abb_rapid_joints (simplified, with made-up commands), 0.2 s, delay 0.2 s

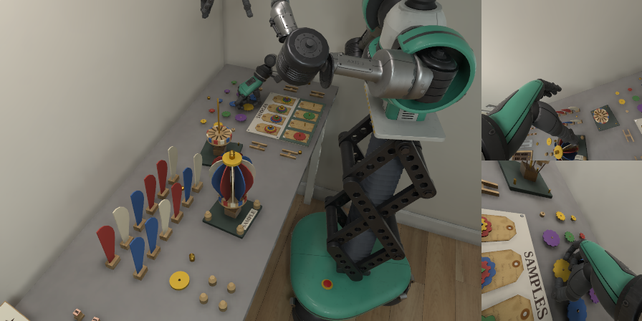R joints 5 30 -2 79 54 -54 -42, 467 -333 5, -1 1 -100, 87 49 0, 25, tips 16 19 106, 16 75 107, 6 43 70, -10 40 62, -21 39 56. L joints 98 14 -61 87 59 -107 61, 499 -15 542, 0 0 -100, -100 0 0, 96, tips 15 12 123, 21 -106 124, 4 -106 125, -13 -107 122, -28 -104 102. Torso joints 373. Base. Camera 343 1046 975, 8 -73 -68, -99 -12 0
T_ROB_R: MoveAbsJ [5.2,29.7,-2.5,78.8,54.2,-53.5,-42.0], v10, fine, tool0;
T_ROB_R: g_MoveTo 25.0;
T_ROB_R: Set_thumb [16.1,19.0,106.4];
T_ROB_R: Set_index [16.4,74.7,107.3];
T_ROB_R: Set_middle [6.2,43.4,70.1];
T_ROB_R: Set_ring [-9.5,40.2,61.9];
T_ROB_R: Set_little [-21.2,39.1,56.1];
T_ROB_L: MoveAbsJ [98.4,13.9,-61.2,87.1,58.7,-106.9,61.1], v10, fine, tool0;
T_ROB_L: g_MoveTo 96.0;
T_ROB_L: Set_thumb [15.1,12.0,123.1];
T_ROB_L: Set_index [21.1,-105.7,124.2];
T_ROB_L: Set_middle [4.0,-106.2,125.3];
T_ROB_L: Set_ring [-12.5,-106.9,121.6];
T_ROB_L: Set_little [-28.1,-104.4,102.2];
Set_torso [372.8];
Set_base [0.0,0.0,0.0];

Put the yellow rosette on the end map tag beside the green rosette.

T_ROB_R: MoveAbsJ [4.5,30.4,-2.0,81.3,54.0,-54.8,-40.5], v50, fine, tool0;
T_ROB_R: g_MoveTo 10.2;
T_ROB_R: Set_thumb [17.1,24.9,105.5];
T_ROB_R: Set_index [17.3,68.2,106.3];
T_ROB_R: Set_middle [6.3,43.5,65.6];
T_ROB_R: Set_ring [-9.5,40.2,57.5];
T_ROB_R: Set_little [-20.5,39.9,53.7];
T_ROB_L: MoveAbsJ [98.4,13.9,-61.2,87.2,58.7,-106.9,61.1], v10, fine, tool0;
Set_base [0.0,-0.1,0.0];
